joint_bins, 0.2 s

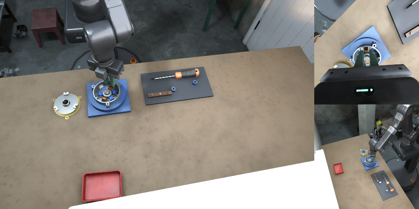R joints -16 37 95 0 49 -134, 516 64 75, 0 0 -100, 51 86 0, 17. Torso joints 420. Base. Camera 986 120 750, -46 13 -88, 18 98 6

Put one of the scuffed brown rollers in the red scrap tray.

128 130 129 128 125 128 39 128 128 128 128
